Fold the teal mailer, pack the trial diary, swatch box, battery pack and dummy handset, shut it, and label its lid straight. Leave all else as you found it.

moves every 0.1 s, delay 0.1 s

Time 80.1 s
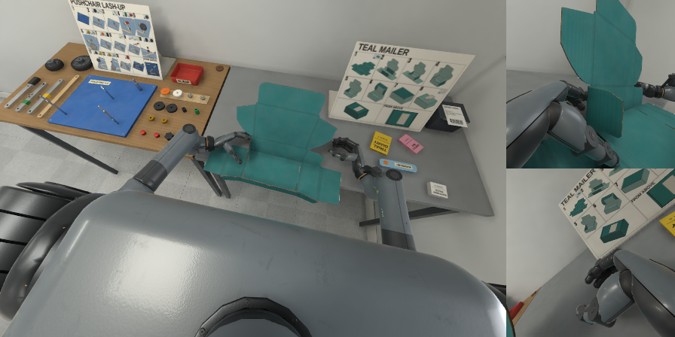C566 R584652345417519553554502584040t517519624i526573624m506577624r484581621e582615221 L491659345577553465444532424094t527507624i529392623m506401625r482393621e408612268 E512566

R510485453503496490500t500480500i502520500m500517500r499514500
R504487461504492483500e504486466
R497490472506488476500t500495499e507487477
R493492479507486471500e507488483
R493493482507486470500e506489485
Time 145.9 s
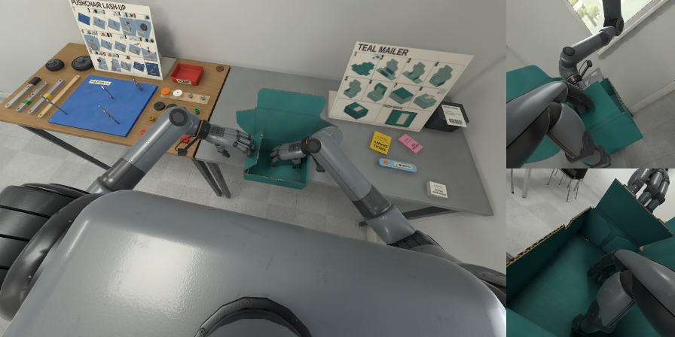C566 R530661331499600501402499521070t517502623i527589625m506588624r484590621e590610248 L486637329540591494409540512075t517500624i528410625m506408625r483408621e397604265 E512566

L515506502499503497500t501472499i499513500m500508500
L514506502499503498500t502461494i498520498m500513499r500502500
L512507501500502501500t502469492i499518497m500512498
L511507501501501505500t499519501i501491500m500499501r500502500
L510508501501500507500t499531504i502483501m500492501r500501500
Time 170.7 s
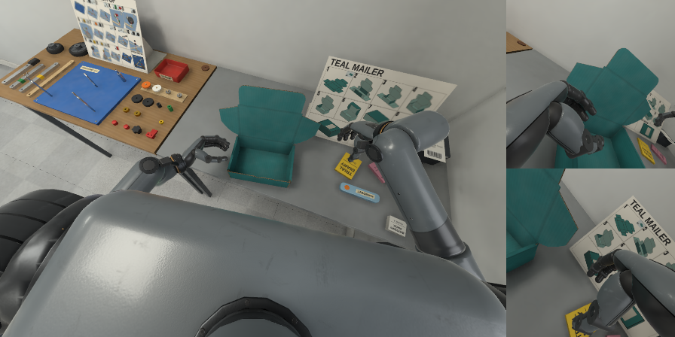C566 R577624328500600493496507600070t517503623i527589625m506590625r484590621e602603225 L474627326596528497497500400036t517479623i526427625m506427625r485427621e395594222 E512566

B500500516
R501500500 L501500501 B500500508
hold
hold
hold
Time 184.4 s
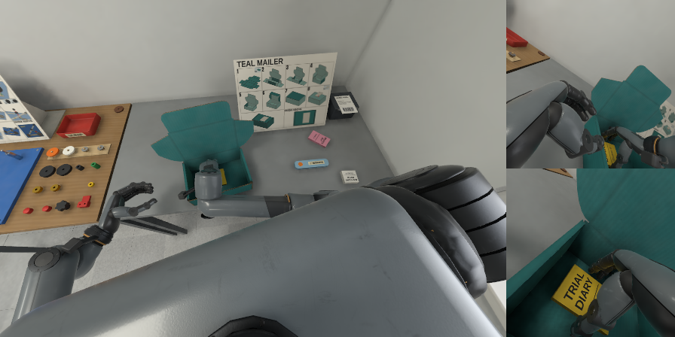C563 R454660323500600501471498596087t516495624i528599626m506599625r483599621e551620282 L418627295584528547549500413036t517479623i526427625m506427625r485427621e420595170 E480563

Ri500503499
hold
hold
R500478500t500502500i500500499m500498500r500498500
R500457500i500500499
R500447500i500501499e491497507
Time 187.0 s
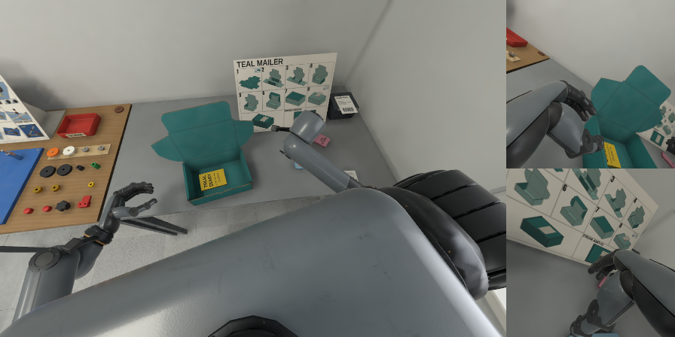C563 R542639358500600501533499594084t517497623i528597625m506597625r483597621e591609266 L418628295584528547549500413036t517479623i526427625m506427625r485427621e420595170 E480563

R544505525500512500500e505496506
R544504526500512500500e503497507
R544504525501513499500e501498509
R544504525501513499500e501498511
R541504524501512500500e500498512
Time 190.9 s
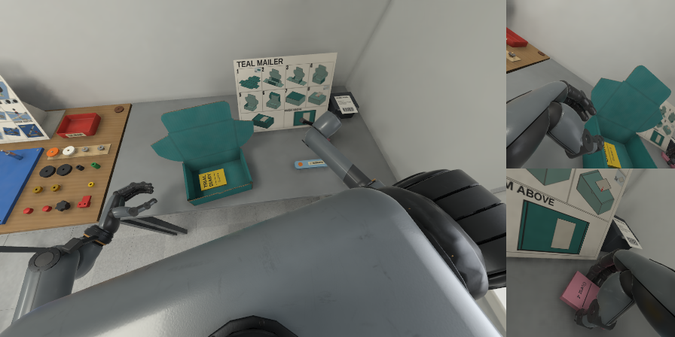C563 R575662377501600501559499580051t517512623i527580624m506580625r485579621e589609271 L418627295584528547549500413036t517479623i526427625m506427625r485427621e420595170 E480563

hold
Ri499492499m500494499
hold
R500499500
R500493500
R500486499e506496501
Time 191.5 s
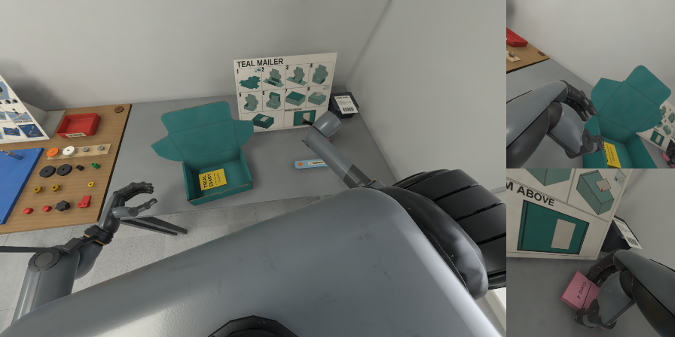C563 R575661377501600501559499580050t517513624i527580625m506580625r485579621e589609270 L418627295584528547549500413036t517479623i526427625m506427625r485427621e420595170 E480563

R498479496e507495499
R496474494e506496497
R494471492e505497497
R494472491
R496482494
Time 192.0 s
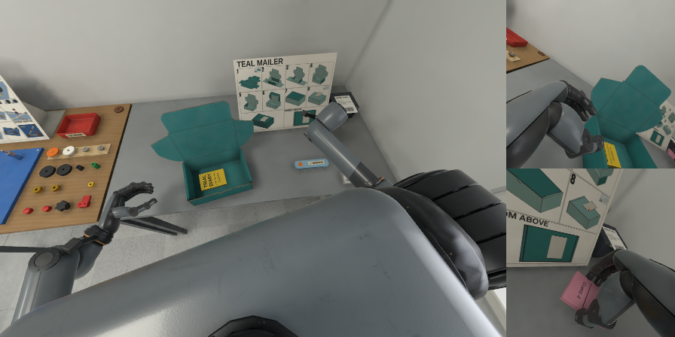C563 R573648374501600501559498580050t517513624i527580625m506580625r485579621e592607270 L418627295584528547549500413036t517479623i526427625m506427625r485427621e420595170 E480563

R499494498
hold
hold
R480496490500494500500
R460493479500488500500
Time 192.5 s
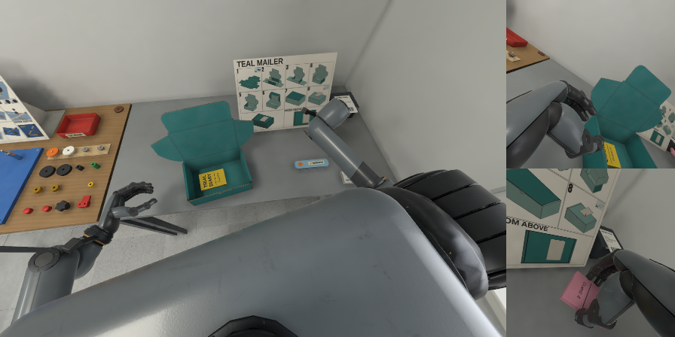C563 R571645373501600501559499581050t517513624i527580625m506580625r485579621e593607269 L418627295583528547549500413036t517479623i526427625m506427625r485427621e420595170 E480563

R453492474500485500500e501500490
R452492474500485500500e502499493
R453492476500485500500e500500496
R453492476499485501500e498501498
R453492476499485501500e497502501
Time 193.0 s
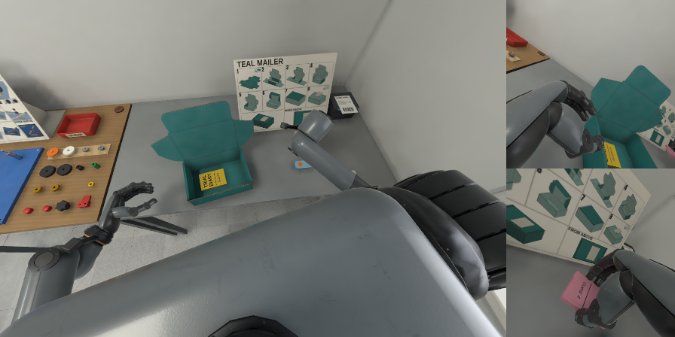C563 R546641360501600502534498594050t517513624i527580624m506580625r485579621e593607265 L418627295584528547549500413036t517479623i526427625m506427625r485427621e420595170 E480563

R453492476499486500500e495504504
R453493476499486500500e492506507
R452494477500487501500e489507509
R452495479500488501500e485509511
R451496480499489501500e480510514
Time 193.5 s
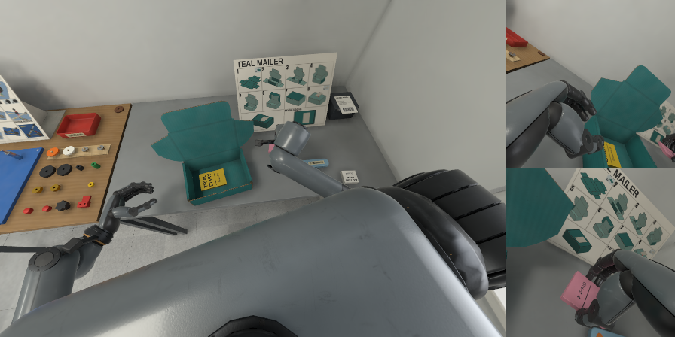C563 R520637347501600502509498600050t517513624i527580624m506580625r485579621e589610268 L418627295584528547549500413036t517479623i526427625m506427625r485427621e420595170 E480563

R450498481499490500500e476511516
R450499482500491500500e473511516
R450499482500492501500e471511515
R449499481499492501500e468510514
R450499481499492500500e466509514
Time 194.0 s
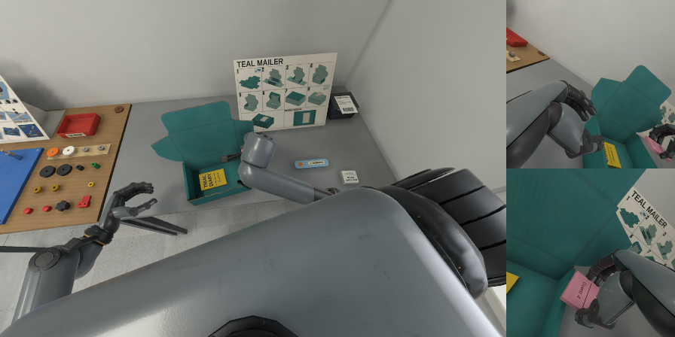C563 R493636337500600502492498600050t517513624i527580624m506580625r485579621e576616276 L418627295583528547549500413036t517479623i526427625m506427625r485427621e420595170 E480563

R450499482500492500500e465507513
R450499482500492501500e465505511
R450499482500491501500e464503510
R450499482499491501500e463502509
R453499483499492501500e465500508
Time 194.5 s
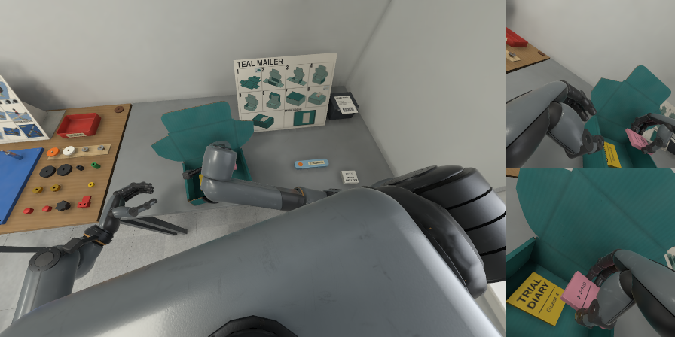C563 R466636327500600502477498597050t517513624i527580624m506580625r485579621e557619283 L418628295583528547549500413036t517479623i526427625m506427625r485427621e420595170 E480563

R471499489
hold
R501500500500500500500
hold
R501503501
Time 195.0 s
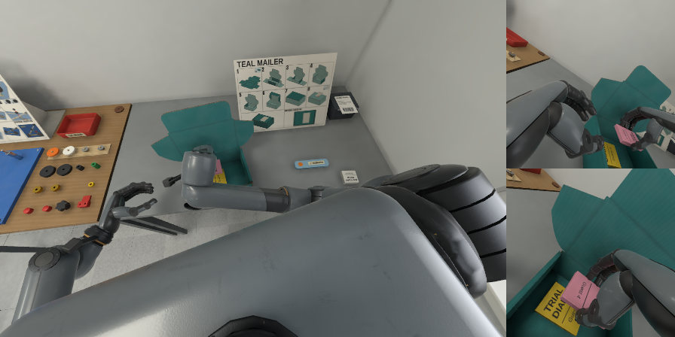C563 R455636323500600501471499596050t517513624i527580624m506580625r485579621e546619285 L418627295584528547549500413036t517479623i526427625m506427625r485427621e420595170 E480563

R500519501
R499536500
R499543499
R500540499
R500531499
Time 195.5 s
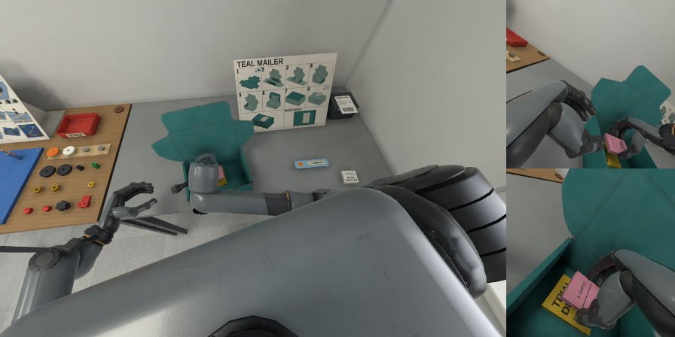C563 R455651323500600501471499596050t517513624i527580624m506580625r485579621e549620283 L418627295583528547549500413036t517479623i526427625m506427625r485427621e420595170 E480563

R500520499
R500510500
hold
hold
hold
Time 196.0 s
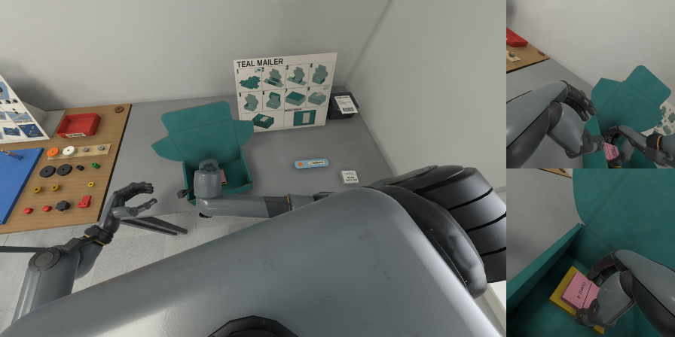C563 R455658323500600501471499596050t517513624i527580624m506580625r485579621e551620281 L418628295584528547549500413036t517479623i526427625m506427625r485427621e420595170 E480563

hold
Rt500507500i500497500m500498500r500500501
Rt499500500i500499500m500499500r500499500
Rt500499500i500501500m500501500r500501500
Rt500499500i500502500m500502500r500502500
Rt501499500i500503500m500503500r500503500
Rt500498500i500503500m500503500r500503500
Rt500493500i501507500m500508500r499509500
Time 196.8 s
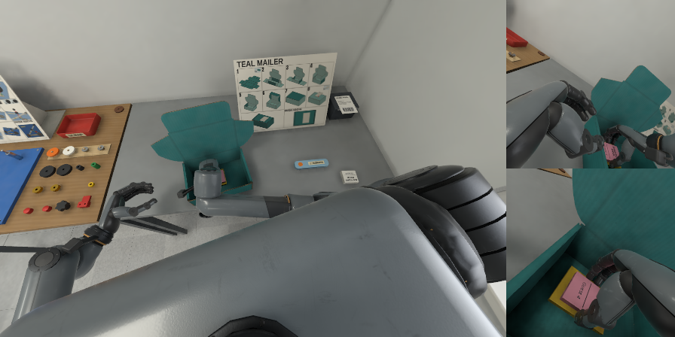C563 R455658323500600501471499596055t516510624i527582625m506582625r484581621e551620281 L418628295584528547549500413036t517479623i526427625m506427625r485427621e420595170 E480563

hold
Rt500496500
Ri500502500
hold
hold
R500478499t500497500i500503500m500503500r500503500e499498505
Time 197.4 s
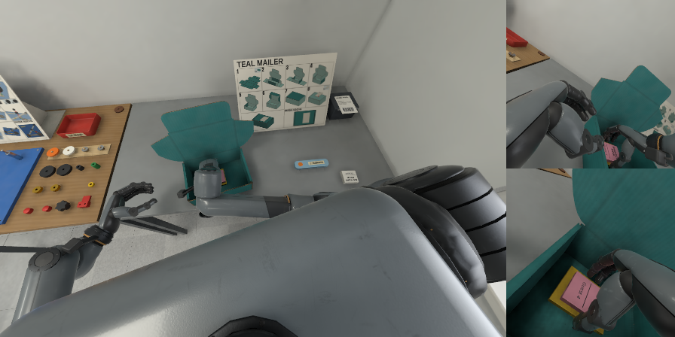C563 R455658323500600501471499596069t516504624i527589625m506590625r484590621e551620281 L418628295584528547549500413036t517479623i526427625m506427625r485427621e420595170 E480563

R501457498t500495500i501505500m500505500r500506500e497498508
R504449499500498500500
R510453502500496500500
R526470508500492500500i500501500
R542489514500487500500
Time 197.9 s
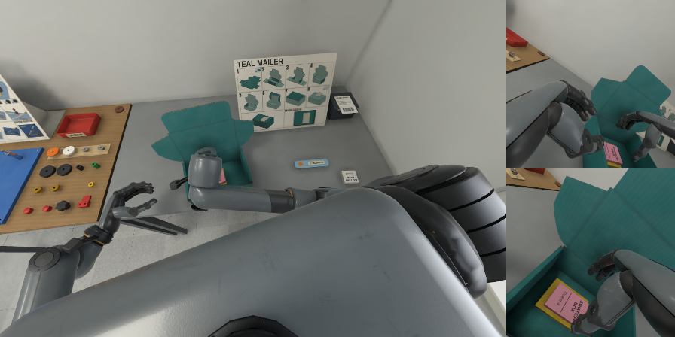C563 R458637323499600501467498594079t516499624i528594625m506594625r483595621e551619284 L418628296584528547549500413036t517479623i526427625m506427625r485427621e420595170 E480563

R550500517500484500500
R551501517500483500500e562481500
R549502516500484500500e560475499
R548502516500484499500
R548502516499483499500
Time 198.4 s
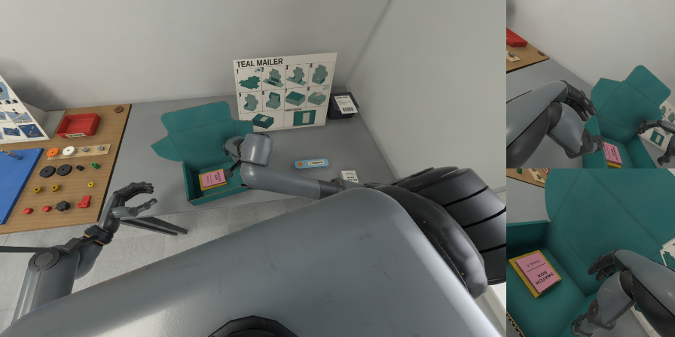C563 R484637332499600501441498581079t516499624i528595625m506594625r483595621e580611284 L418627295584528547549500413036t517479623i526427625m506427625r485427621e420595170 E480563

R548502517499484500500
R550503517500484500500
R550503515500484500500
R551503512499484500500
R550502508499485500500
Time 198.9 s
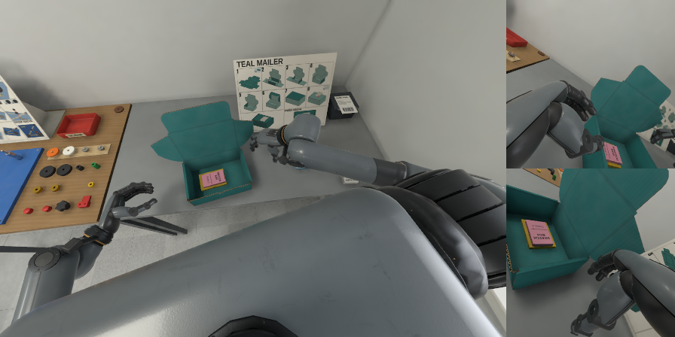C563 R511638340499600501419499558079t516499624i528595625m506594625r483595621e607588281 L418627295584528547549500413036t517479623i526427625m506427625r485427621e420595170 E480563

R551503503500487500500
R552503499500488500500
R552503494499488500500e508425501 Le500500500
R549504491499489500500e504452490 Le500500500
R549504488499490499500e506487472 Le500500500
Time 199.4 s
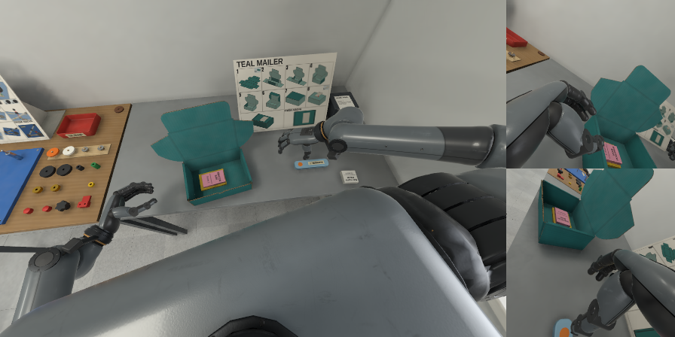C563 R539639340499600501407498537079t516499624i528595625m506594625r483595621e618551279 L418627295584528547549500413036t517479623i526427625m506427625r485427621e420595170 E480563

R550503486499491499500e509511460
R551503486499490500500e506517460
R552504486499490500500e503516464
R552504487499490500500e500520467
R551505486498490499500e498523470
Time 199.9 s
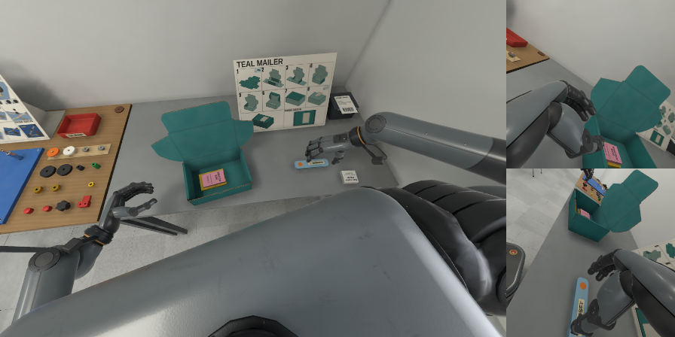C563 R566641334498600502402498520079t516499624i528595625m506594625r483595621e621552260 L418628295584528547549500413036t517479623i526427625m506427625r485427621e420595170 E480563

R551505486498490499500e497520477
R551504486498491500500e495521481
R551505486498491500500e496516487
R547505486498491499500
R528504491499494499500
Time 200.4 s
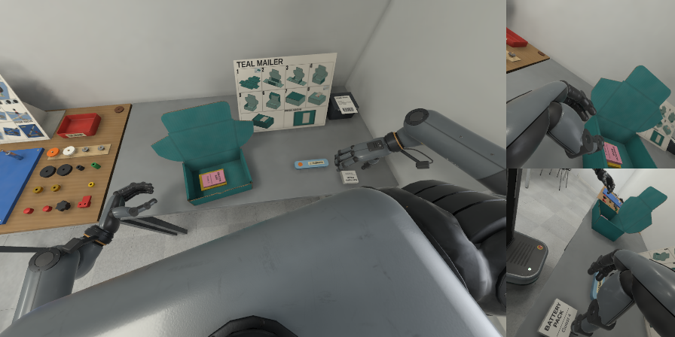C563 R593643327498600501400498502079t516499624i528595625m506594625r483595621e620562248 L418628295584528547549500413036t517479623i526427625m506427625r485427621e420595170 E480563

hold
hold
hold
R500500499499500500500
hold
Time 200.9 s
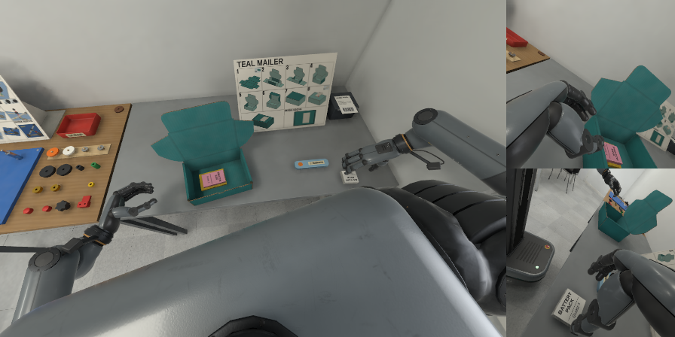C563 R598643325499600501400499498079t516499624i528595625m506594625r483595621e620563248 L418627295584528547549500413036t517479623i526427625m506427625r485427621e420595170 E480563

R501509500
R502524500
R502532499
R501530499
R501526499
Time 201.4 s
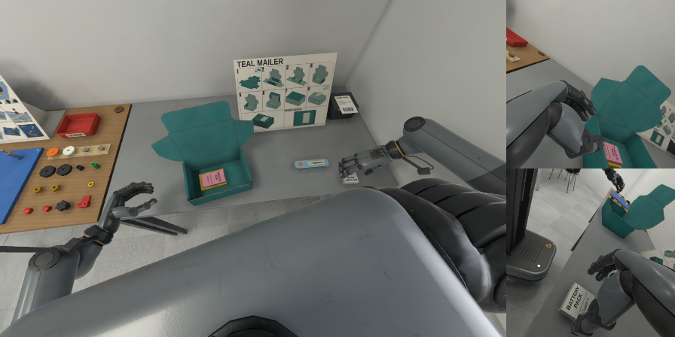C563 R598654325498600500400498498079t516499624i528595625m506594625r483595621e619567250 L418627295583528547549500413036t517479623i526427625m506427625r485427621e420595170 E480563

R500521499e498508506
R500514500
hold
hold
hold
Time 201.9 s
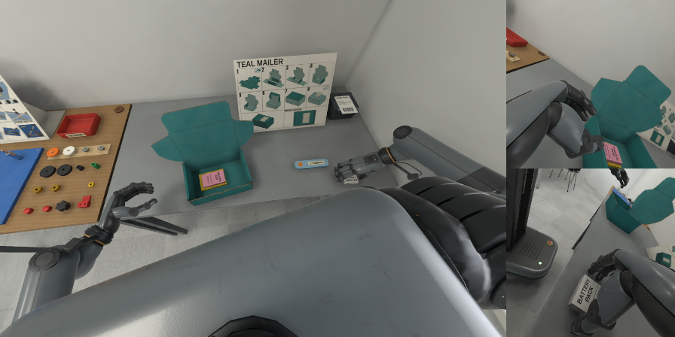C563 R599662325499600500400499498079t516499624i528595625m506594625r483595621e618571252 L418628295584528547549500413036t517479623i526427625m506427625r485427621e420595170 E480563

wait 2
Rt501501500i500497500m500498500r500497500
Rt501507500i499492500m500492500r501491500
Rt500511500i499488500m500488500r501488500
Rt500510500i499488500m500488500r501488500
Rt500510500i500495500m500495500r500495500
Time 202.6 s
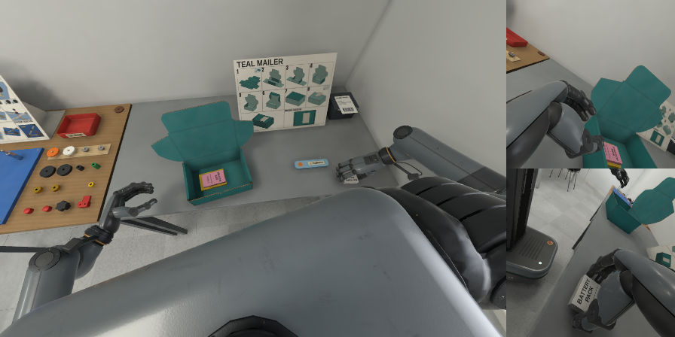C563 R599662325499600500400499498061t517507624i527584625m506585625r484585621e618571252 L418628295584528547549500413036t517479623i526427625m506427625r485427621e420595170 E480563

Rt500502500i500495500m500495500r500495500
Ri500498500m500499500r500494500
Rt500506500i500496500m500498499r500499500
Rt501513499i500494499m500498499r500499500
Rm500497499
Rt500514499i499492499m500495499
Rm500494499
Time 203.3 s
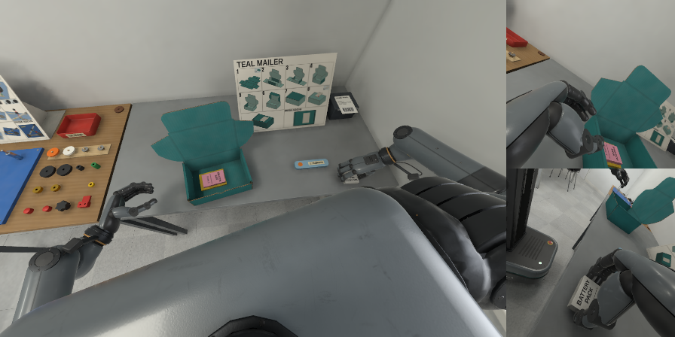C563 R599662325499600500400499498053t517510624i527580624m506580624r484580621e618571252 L418628295584528547549500413036t517479623i526427625m506427625r485427621e420595170 E480563

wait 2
R500494500
R499486500
R497480501
R494475502
R492472503
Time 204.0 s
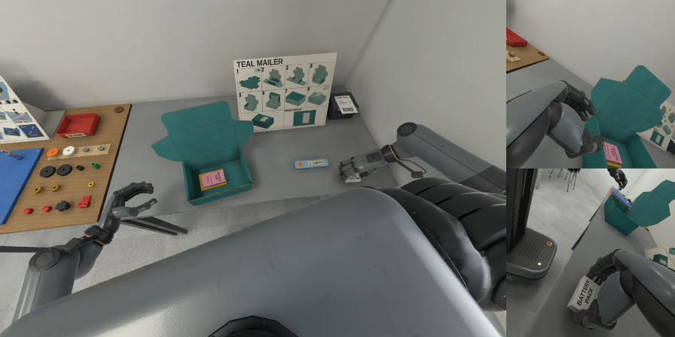C563 R598657325499600500400499498053t517510624i527580625m506580624r484580621e618569251 L418628295584528547549500413036t517479623i526427625m506427625r485427621e420595170 E480563

R492473502e503486496
R495483501
hold
hold
hold
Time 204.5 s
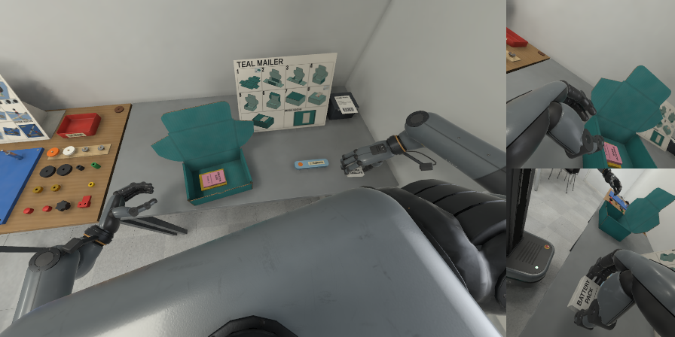C563 R595646326499600500400499498053t517510624i527580625m506580624r484580621e620564249 L418628295584528547549500413036t517479623i526427625m506427625r485427621e420595170 E480563

R478497506500504500500
R457495511500509500500
R448493513500510500500e501498507
R448494512500510500500e502495510
R449494512501511500500e502494513
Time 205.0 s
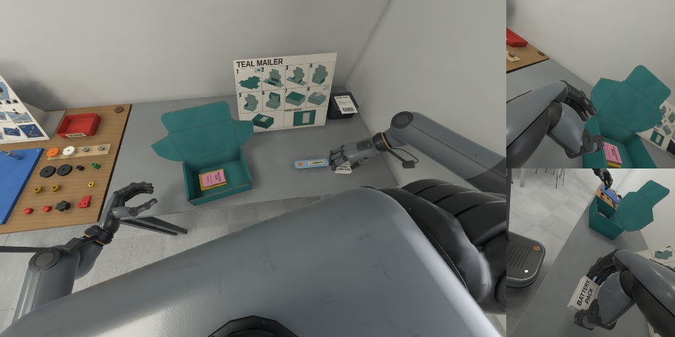C563 R581645330499600500400499508053t516510624i527580625m506580624r484580621e620564251 L418628295583528547549500413036t517479623i526427625m506427625r485427621e420595170 E480563

R449494513501511500500e502496515
R449493513501510500500e501497521
R449493512501510501500e500496525
R449494512501511501500e498499528
R448494513501511500500
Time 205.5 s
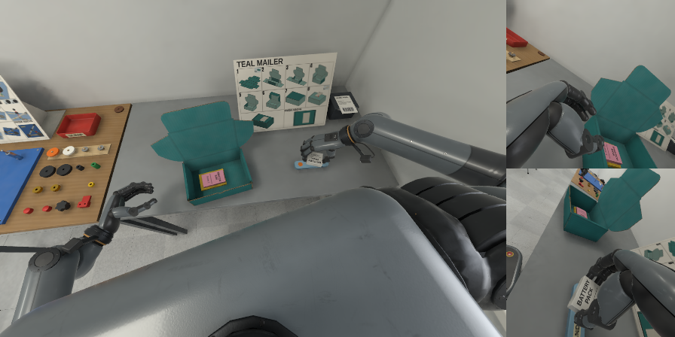C563 R554641336499600500404499527053t516510624i527580625m506580624r484580621e621561262 L418627295583528547549500413036t517479623i526427625m506427625r485427621e420595170 E480563

R449494511501511500500
R448494509501512501500e489534519
R447494505501514501500e483551511 L500500500
R447495501501517501500
R446496495501519501500
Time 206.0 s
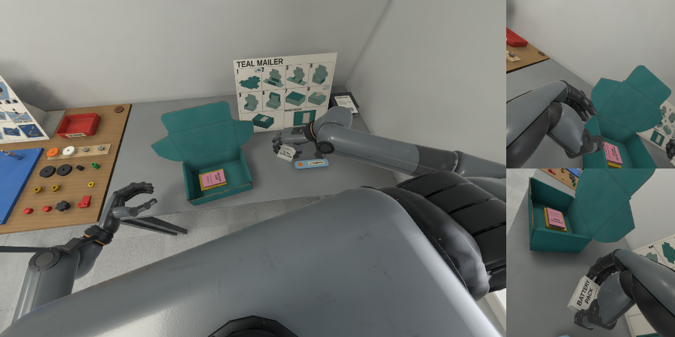C563 R527639342500600500412500547053t516510624i527580625m506580624r484580621e616574275 L418628295583528547549500413036t517479623i526427625m506427625r485427621e420595170 E480563

R447496491502520500500
R448496487502522500500
R449497484501524501500t502514499m500496500
R449498482501524501500
R449498482501523500500
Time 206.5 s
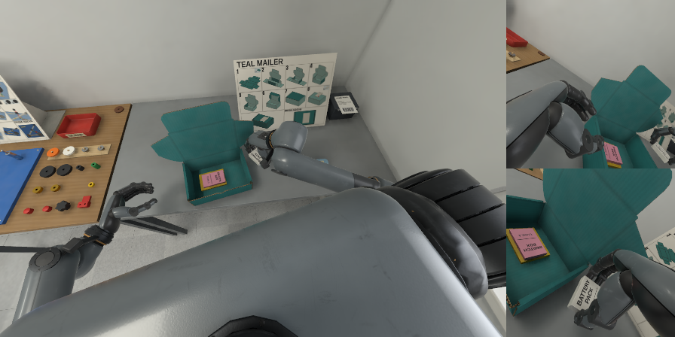C563 R499637337499600501437499578053t517510624i527580625m506580625r484580621e594604277 L418628295583528547549500413036t517479623i526427625m506427625r485427621e420595170 E480563

R450497482500523500500
R453497483500522500500
R471498489501513500500
hold
R501500500500500500500
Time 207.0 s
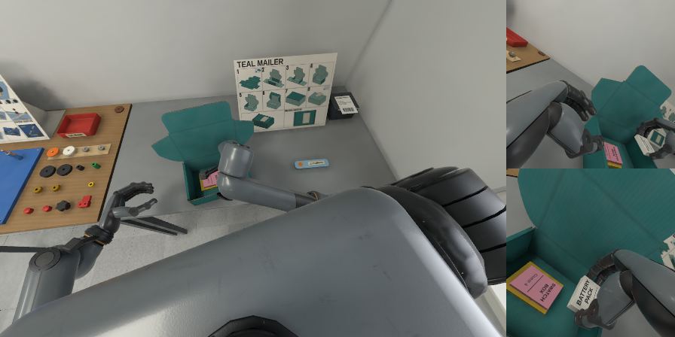C563 R475636328500600502471498596053t517510624i527580625m506580625r484580621e565619277 L418628296584528547549500413036t517479623i526427625m506427625r485427621e420595170 E480563

hold
R501503501
R499520500e507499498
R500538500e510499495
R501546499t500514498e510500493
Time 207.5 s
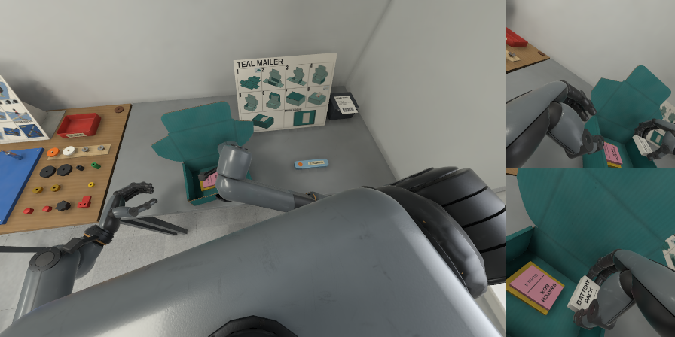C563 R475640328500600502471498596053t517510624i527580625m506580625r484580621e565619277 L418628296584528547549500413036t517479623i526427625m506427625r485427621e420595170 E480563

R501544499e507500493
R500533500e504499495
R500523499e502499497
R500511499
R500503500
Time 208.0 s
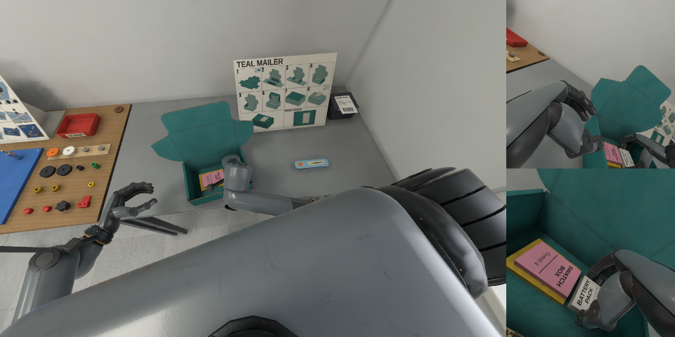C563 R475660328500600501471499596053t517510623i527580625m506580625r484580621e568619274 L418628295583528547549500413036t517479623i526427625m506427625r485427621e420595170 E480563

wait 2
Rt500507500i500496500m500498500r500499500
Rt500501500i500499500m500499500r500499500
Rt500499500i500501500m500501500r500501500
Rt500499500i500502500m500502500r500502500
Rt500499500i500503500m500503500r500503500
Rt500498500i500503500m500503500r500504500
Rt500494500i501507500m500507500r499507500
Rt500496500
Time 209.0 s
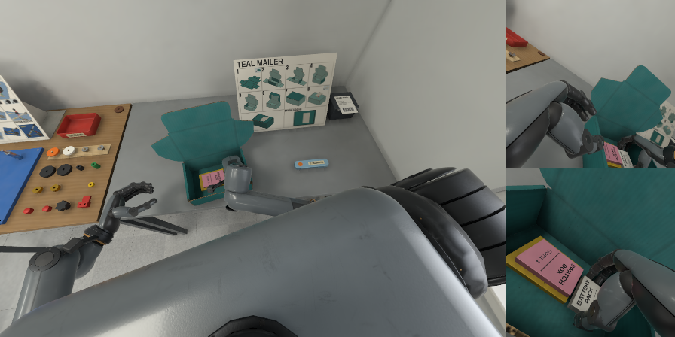C563 R475661328500600502471498596059t517507623i527583625m506583625r484583621e568619274 L418628296584528547549500413036t517479623i526427625m506427625r485427621e420595170 E480563

Rt500499500
hold
hold
hold
R500479500
R500458500
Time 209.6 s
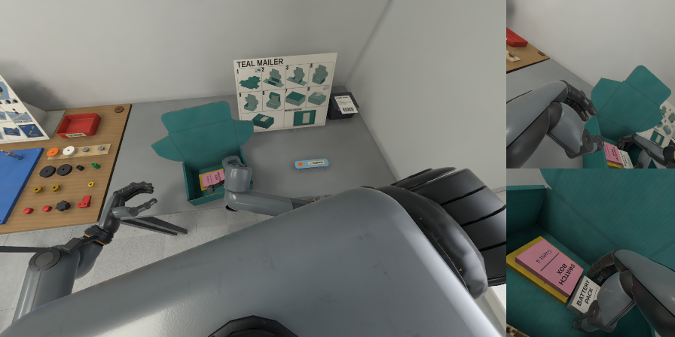C563 R475660328500600501471499596068t517504623i527589625m506589625r484589621e568619274 L418628296584528547549500413036t517479623i526427625m506427625r485427621e420595170 E480563

R501449501
R504451502e493500510
R519465507500502499500e507497506
R535482513500503499500e522494498
R545494516499504500500e532491491
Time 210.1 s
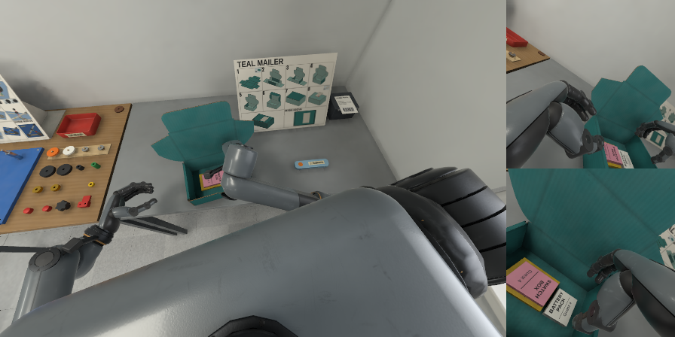C563 R481637330500600502473498596068t517504623i527589625m506589625r484589621e568619277 L418628296584528547549500413036t517479623i526427625m506427625r485427621e420595170 E480563

R547499516500503500500
R548501517500503500500
R547502516500504500500
R548504514500504500500
R549505512500504499500
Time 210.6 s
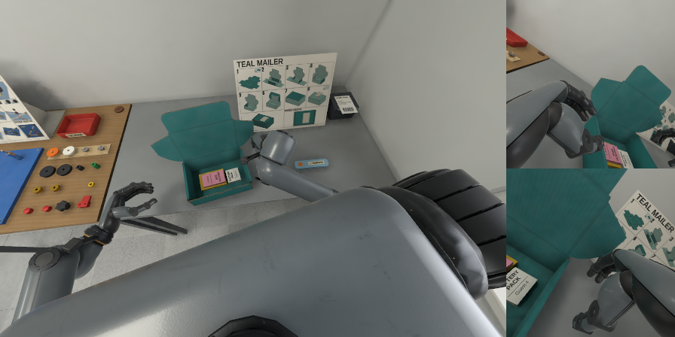C563 R506637339499600501479499598068t517504623i527589625m506589625r484589621e585612270 L418628296584528547549500413036t517479623i526427625m506427625r485427621e420595170 E480563

R549506508500503499500e531478478
R550507505500503500500e530475475
R549508503500504500500e526475472
R550509501501504499500
R549509500501503499500
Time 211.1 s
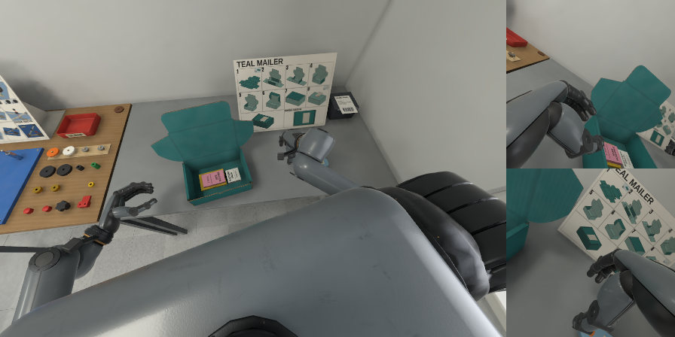C563 R533641342499600501485499599068t517504623i527589625m506589625r484589621e601600257 L418628296584528547549500413036t517479623i526427625m506427625r485427621e420595170 E480563

R550509500500503500500
R550509500500504500500
R547509500500504499500
R529506499
hold
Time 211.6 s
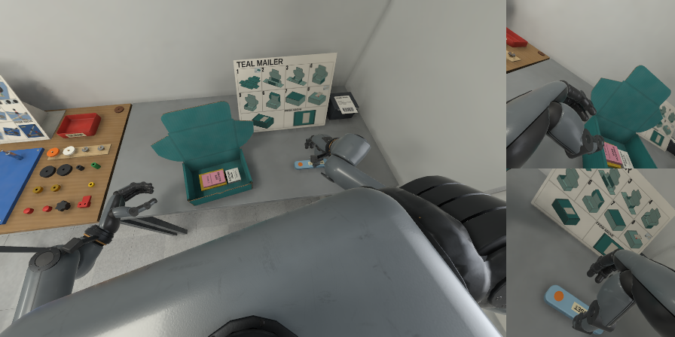C563 R558646342500600501491499600068t517504623i527589625m506589625r484589621e608588242 L418628296584528547549500413036t517479623i526427625m506427625r485427621e420595170 E480563

hold
hold
hold
R501520500
R503539499
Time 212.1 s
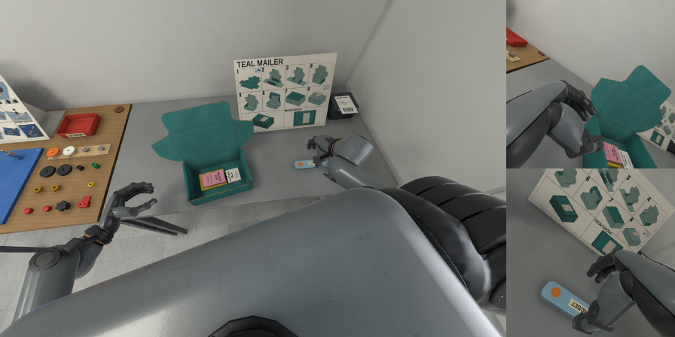C563 R559646342500600502491498600068t517504623i527589625m506589625r484589621e609587241 L418628296584528547549500413036t517479623i526427625m506427625r485427621e420595170 E480563

R502539499
R500527499
R500515499
hold
R500500500
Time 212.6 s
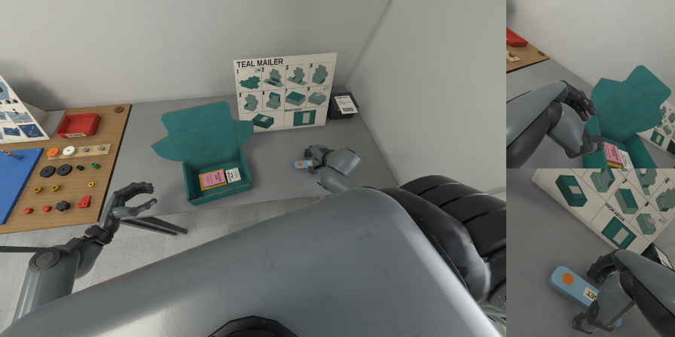C563 R560662342500600501491499600068t517504623i527589625m506589625r484589621e604593239 L418628295583528547549500413036t517479623i526427625m506427625r485427621e420595170 E480563

hold
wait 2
Rt500507500i499494500m500495499r500495500
Rt500513500i499489500m500489499r501489500
Rt500513500i499488500m500488500r501488500
Rt500511500i499488500m500488500r501488500
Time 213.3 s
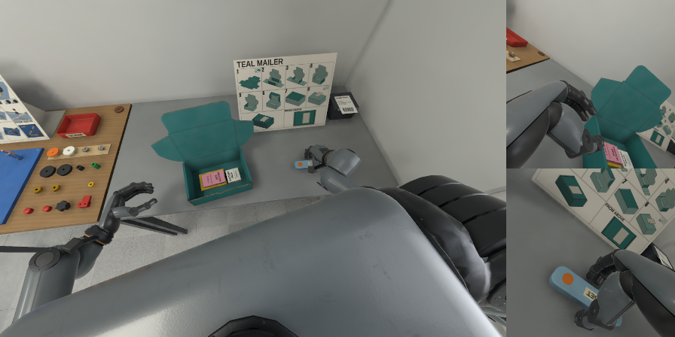C563 R560661342500600501491499600051t517513623i527581625m506581624r484581621e604593240 L418628296584528547549500413036t517479623i526427625m506427625r485427621e420595170 E480563

Rt500509500i499493500m500490500r501493500
Rt500502500i500498500m500499500r500495500
Rt501506499i500496499m500500499r500495500
Rt501511498i500494499m500498499r500496500
Rr500497499
